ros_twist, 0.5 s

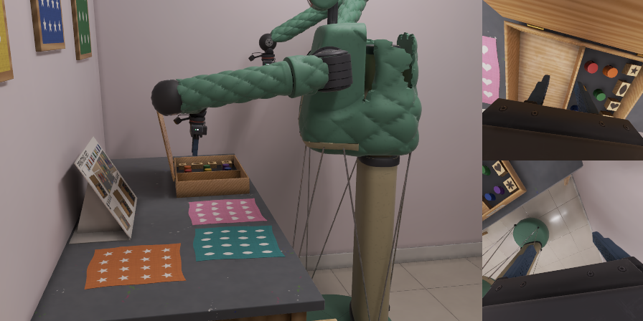R 321 -586 393, 0 0 -100, 0 -100 0, 110. L 616 -110 155, 10 2 -99, 24 -97 1, 49. Base. Camera 223 1930 635, 9 -97 -24, -100 -9 -1

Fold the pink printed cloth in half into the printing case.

right_twist: {linear: {x: 0.000, y: 0.000, z: 0.000}, angular: {x: 0.00, y: 0.00, z: 0.00}}
right_gripper: {position: 0.110}
left_twist: {linear: {x: -0.062, y: 0.221, z: -0.003}, angular: {x: -0.03, y: 0.08, z: 0.00}}
left_gripper: {position: 0.049}
cmd_vel: {linear: {x: 0.000, y: 0.000}, angular: {z: 0.000}}
